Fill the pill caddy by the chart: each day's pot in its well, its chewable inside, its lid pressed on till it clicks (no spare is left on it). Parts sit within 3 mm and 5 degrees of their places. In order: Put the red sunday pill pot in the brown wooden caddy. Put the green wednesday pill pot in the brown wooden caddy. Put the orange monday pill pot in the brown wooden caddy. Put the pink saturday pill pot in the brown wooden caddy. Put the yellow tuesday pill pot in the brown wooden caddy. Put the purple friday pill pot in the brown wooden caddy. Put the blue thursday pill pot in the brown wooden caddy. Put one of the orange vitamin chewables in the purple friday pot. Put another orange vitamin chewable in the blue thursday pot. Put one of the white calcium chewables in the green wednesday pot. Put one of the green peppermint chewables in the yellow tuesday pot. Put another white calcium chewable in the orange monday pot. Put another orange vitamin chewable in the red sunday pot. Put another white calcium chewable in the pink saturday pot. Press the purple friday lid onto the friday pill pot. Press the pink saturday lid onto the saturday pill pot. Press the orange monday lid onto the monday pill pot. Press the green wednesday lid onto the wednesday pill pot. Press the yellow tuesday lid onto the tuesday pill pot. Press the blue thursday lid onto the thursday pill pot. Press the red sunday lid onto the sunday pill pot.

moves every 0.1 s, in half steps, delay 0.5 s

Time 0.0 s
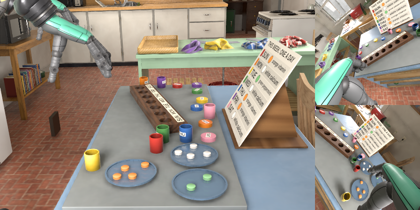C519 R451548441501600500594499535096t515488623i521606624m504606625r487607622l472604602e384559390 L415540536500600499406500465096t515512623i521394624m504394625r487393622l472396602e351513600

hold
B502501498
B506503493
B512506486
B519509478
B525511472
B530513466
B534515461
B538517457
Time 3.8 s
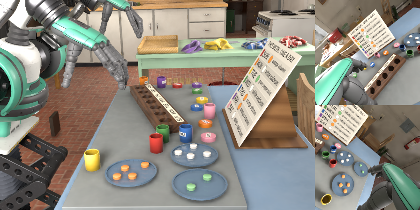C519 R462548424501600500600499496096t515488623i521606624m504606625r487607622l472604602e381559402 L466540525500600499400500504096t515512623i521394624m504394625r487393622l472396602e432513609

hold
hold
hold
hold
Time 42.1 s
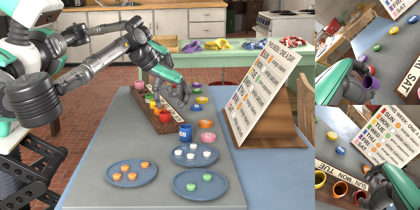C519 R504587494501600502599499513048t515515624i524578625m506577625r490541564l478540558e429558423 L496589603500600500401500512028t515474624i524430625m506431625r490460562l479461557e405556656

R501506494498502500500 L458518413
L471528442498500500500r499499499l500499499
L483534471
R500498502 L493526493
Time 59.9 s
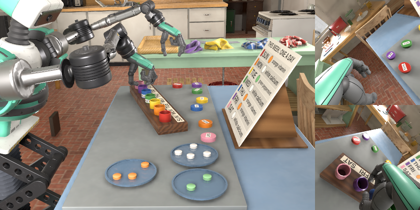C519 R480593561493600498596508526015t517526606i517568608m506544568r491541560l478540554e451553472 L510576631500600499401500512047t515484625i524422625m506422626r490460566l478461560e408553654

R490500382498522498500r500500502l500500502
R492500380498520500500
R492500380498522500500r499501501
R492500380498522500500l500501501
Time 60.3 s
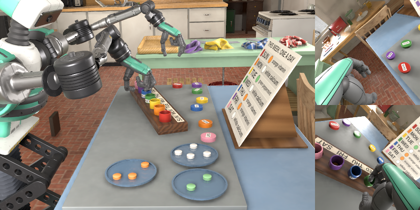C519 R478592537494600500599506511016t517525606i517569607m506544573r491540563l479538557e448552452 L510576631500600500401500512047t515484625i524422625m506422626r490460566l478461560e409554654

R490500382498522500500e421506421
R490498382498522498500e416506429
R490498382498522498500e410510435
R492500382498522500500e407510444
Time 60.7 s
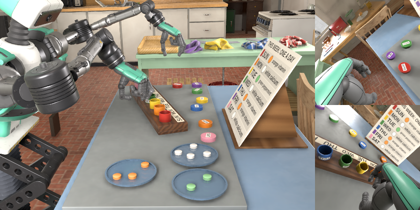C519 R476592513496600501600504496016t517525606i517569607m506544574r491540565l479538559e438554433 L510576631500600500401500512047t515484625i524422625m506422626r490460566l478461560e408553654

R492500384500522500500
R492498384500522498500
R492498384498522498500
R492498382498520498500
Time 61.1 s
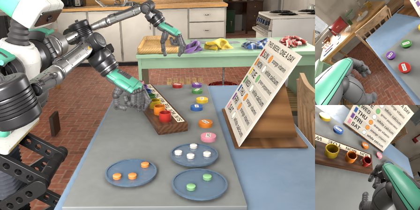C519 R474592488497600501598503480016t517525606i517569607m506544574r490541566l478539560e422556416 L510576631500600500401500512047t515484625i524422625m506422626r490460566l478461560e409554654

R492500382498520498500
R490502382500522498500
R490504386500522498500
R493518390498522498500
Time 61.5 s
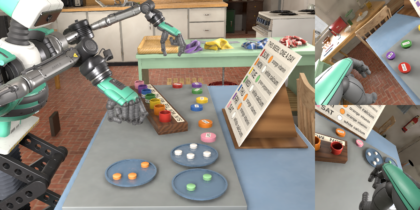C519 R472592464498600502594502465016t517525606i517569607m506544574r490541566l478539560e401558406 L510576631500600500401500512047t515484625i524422625m506422626r490460566l478461560e408553654

R494530404498520498500
R495542438500516500500e468508501
R498544474500512498500e488510501
R500530496
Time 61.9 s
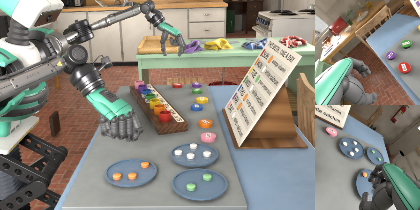C519 R470592440500600502587501451016t517525606i517569607m506544574r490541566l478539560e383561402 L510576631500600500401500512047t515484625i524422625m506422626r490460566l478461560e408553654

hold
hold
hold
R500520500498502500500t500503500i500497500
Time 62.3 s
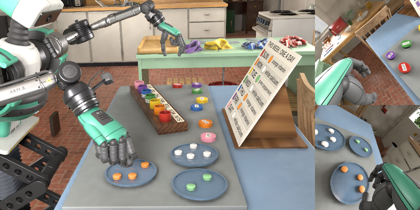C519 R469599423500600502580501441016t517525606i517569607m506544574r490541566l478539560e372562403 L510576631500600500401500512047t515484625i524422625m506422626r490460566l478461560e409553654

R498536500t500505500i500495500
R498532500
R500514500i500495500
Ri500495500
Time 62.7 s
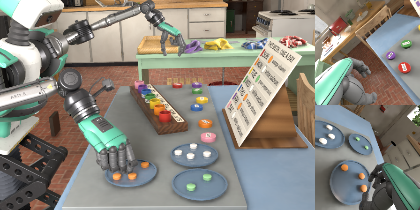C519 R469601423501600501579500439016t517525606i517569607m506544574r490541566l478539560e371562403 L510576631500600500401500512047t515484625i524422625m506422626r490460566l478461560e409554654

R500508500t501502500i501495500
Ri500498500
R498506500t500500499l500500499
R498506500500500502500t500502499i500498499m500500497r500500497l501500497
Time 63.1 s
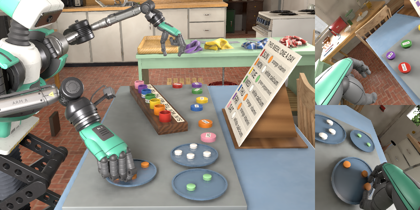C519 R469606423501600500579499439010t517529606i518565608m506544574r490541566l478539560e371562403 L510576631500600500401500512047t515484625i524422625m506422626r490460566l478461560e409554654

R498502500
R498480500500496502500t500503499i500496499m500500497r500500497
R501454506500492502500m500500497r500500497l501500498
R505432530500486502500i501495499m500500497l500500498
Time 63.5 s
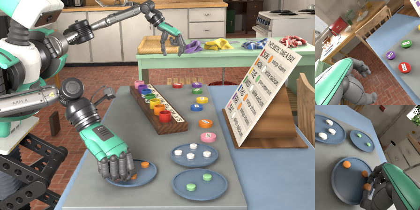C519 R469606423502600500579499439007t518530606i518561607m506544574r490541566l478539560e371562403 L510576631500600500401500512047t515484625i524422625m506422626r490460566l478461560e409554654

R507428560500482502500t500502499m500500497r500500497l500500498
R510446588500482502500m500500497r500501497l500500498
R511472603500482502500
R512490611500482502500m500500497r500501498l501501498
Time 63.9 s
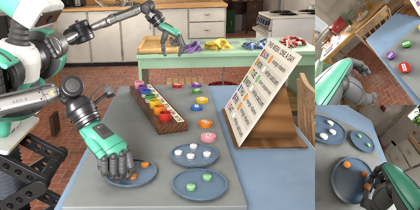C519 R469604423501600500580499440006t518531606i518561607m506544571r490540563l479539557e371562403 L510576631500600500401500512047t515484625i524422625m506422626r490460566l478461560e409554654

R512498613502482502500
R514498613502482502500e590486516
R514500613500482502500m500501500r500501499l500501499e592484522
R512498613500482502500e595482532
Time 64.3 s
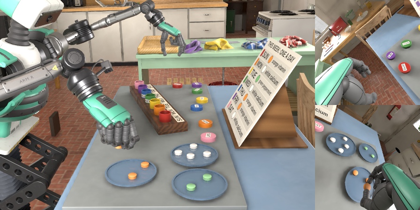C519 R471592436499600500586500450006t518532606i518561608m506544567r490541559l479539554e378561402 L510576631500600500401500512047t515484625i524422625m506422626r490460566l478461560e409554654

R512502613502482504500e594486538
R512500611502482502500
R512502611500482502500
R512500613500480502500
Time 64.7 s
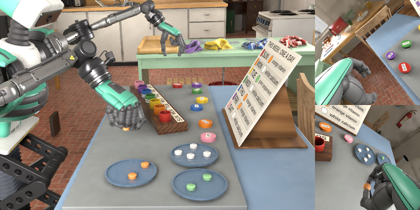C519 R474591460498600500592502461006t518532606i518561608m506544564r490541558l479540553e395560404 L510576631500600500401500512047t515484625i524422625m506422626r490460566l478461560e409554654

R512500613502480502500
R512500613502482502500e575488576
R512500613502482502500e567486579
R512498613502482500500e562490585
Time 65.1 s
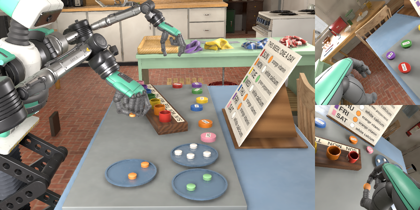C519 R476591483496600500596504474006t518532606i518561608m506545565r490542557l479541552e415556412 L510576631500600500401500512047t515484625i524422625m506422626r490460566l478461560e409553654

R512500611502482500500e554494586
R512500611502482502500e548496590
R514500611502482502500e540494591
R511502609502482500500e532496590
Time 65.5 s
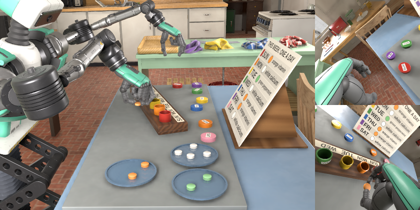C519 R479591507494600499599506487006t518532606i518561608m506545565r490542557l479541552e433555427 L510576631500600500401500512047t515484625i524422625m506422626r490460566l478461560e409553654

R511502603502482500500e523496584
R509506580502486500500
R506512552502490500500
R504508524
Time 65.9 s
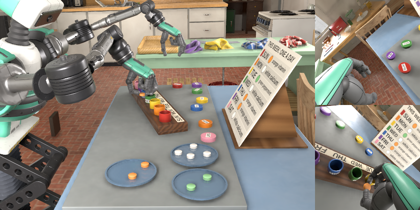C519 R482592531493600499600507500006t518532606i518561608m506545565r490542557l479541552e445553445 L510576631500600500401500512047t515484625i524422625m506422626r490460566l478461560e409553654

hold
hold
hold
hold
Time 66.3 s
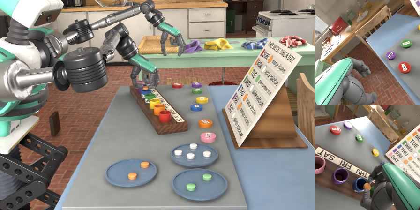C519 R484593550492600498599508511006t518532606i518561608m506545565r490542557l479541552e450552463 L510576631500600500401500512047t515484625i524422625m506422626r490460566l478461560e408553654

hold
Rt500501500i500497499
Rt500499500i500499500
R498498500i500501500
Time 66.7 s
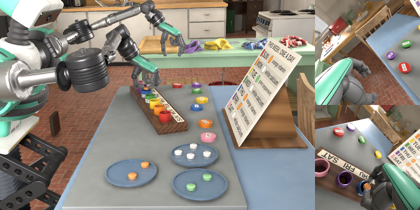C519 R484593552492600499599508512006t518532606i518561608m506545565r490542557l479541552e451553465 L510576631500600500401500512047t515484625i524422625m506422626r490460566l478461560e408553654

Rt500498500i500502500
Rt500497500i500503500
R502498496t500495501i500506500m500500502r500499502l500499501
R506492479t499496500i499506499m500499505r500499504l500499504
R514486457m500500506l500499503
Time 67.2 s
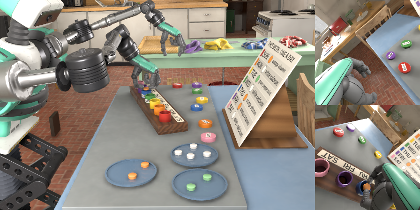C519 R484593552492600499599508512007t518531607i518561608m506545565r490542557l479541552e451553465 L510576631500600500401500512047t515484625i524422625m506422626r490460566l478461560e408553654

R524488426502500498500m500500506
R534494403m500500504r500500502l500500502
R537498390500500498500m500499503r500500502e468504406
R537498390500500498500
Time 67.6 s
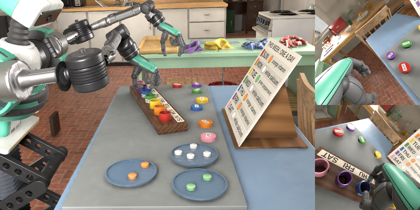C519 R484593551492600499599508512013t518527607i518565608m506545566r490542558l478541552e451553465 L510576631500600500401500512047t515484625i524422625m506422626r490460566l478461560e408553654

R537498392500500496500r500500502l500500502
R537498392r500500502
R537498392500500498500
R537500390500500498500r500500502l501500501e452508436
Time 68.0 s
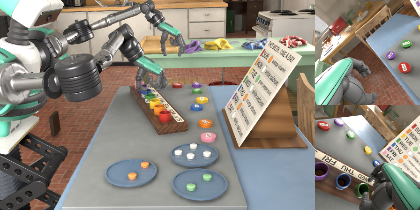C519 R490591535493600500599507512016t517525607i517569607m506544573r490541562l478540556e448554452 L510576631500600500401500512047t515484625i524422625m506422626r490460566l478461560e408553654

R539500390500500498500r500499501e451506442
R539498392500500498500r500499501e454508450
R537498392500500496500l500499501e454508456
R535502393e456512460
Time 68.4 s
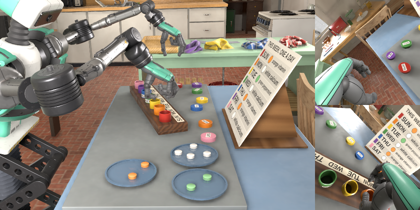C519 R497591512495600500599505512016t517525607i517569607m506543574r490541564l478540558e440556435 L510576631500600500401500512047t515484625i524422625m506422626r490460566l478461560e408553654

R537500392502500496500e461508467
R537506392e466508473
R535518399
R530534411500500498500
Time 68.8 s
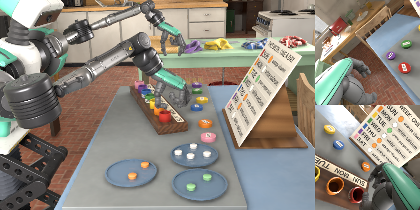C519 R505591490497600500599503513016t517525607i517569607m506543574r490540566l479540559e430558423 L510576631500600500401500512047t515484625i524422625m506422626r490460566l478461560e408553654

R517544444500500496500
R506544477
R500530498
hold
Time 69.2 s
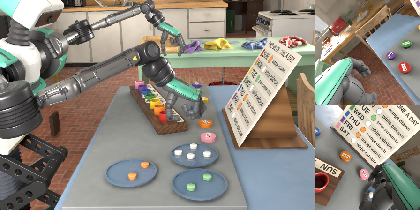C519 R513592467499600501599501513016t517525607i517569607m506543574r490540566l478539560e422560416 L510576631500600500401500512047t515484625i524422625m506422626r490460566l478461560e409554654

hold
hold
hold
hold
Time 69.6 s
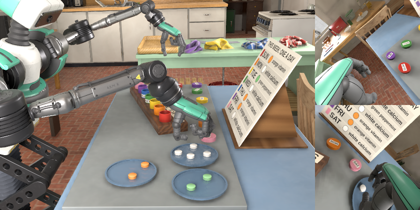C519 R516601457500600501599499513016t517525607i517569607m506543574r490540566l478539560e418563413 L510576631500600500401500512047t515484625i524422625m506422626r490460566l478461560e409554654

R500516500t501505500i501495501
R500534500
R500532498
R500516498i500494500
R500506500t500501500i500495500
Rt500502500i500495500
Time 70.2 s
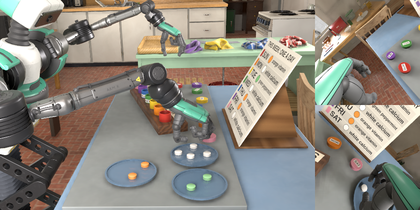C519 R516601457501600500599499513016t517525607i517569607m506543574r490540566l478539560e418564413 L510576631500600500401500512047t515484625i524422625m506422626r490460566l478461560e409554654

Rt500500499i500499499
Rt500502498i500498498m500500497r500500497l501500497
hold
R498500500t500504499i500496499m500500497r500500497
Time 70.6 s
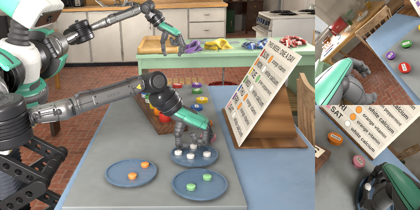C519 R517606457501600500599499513008t518530607i518563608m506543574r490540566l478539560e418565413 L510576631500600500401500512047t515484625i524422625m506422626r490460566l478461560e409554654

R498478500m500500497r500500497l501500497
R496450504498502502500
R490430529i501496499m500500497r500500497e513472509
R479428560500500504500m500500497r500501497l500501498
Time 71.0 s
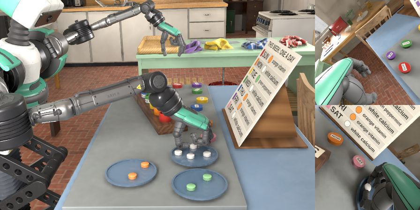C519 R517606457501600501599499513007t518530606i518561607m506543573r490540565l479539559e418565413 L510576631500600500401500512047t515484625i524422625m506422626r490460566l478461560e409554654

R467448587
R463472602498500504500m500501498
R461490608498500504500
R459496610m500501498r499501499l500501499e539486533
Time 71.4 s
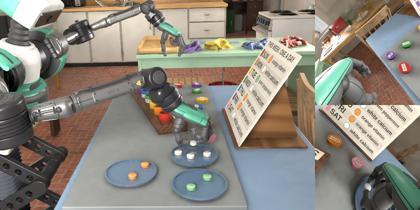C519 R516602458500600500599500512006t518531606i518561608m506543569r490540561l479539555e418564414 L510576631500600500401500512047t515484625i524422625m506422626r490460566l478461560e409554654

R459500610500500504500e539486535
R459498610e546488546
R459500610498500504500e549488554
R459500610e547490556
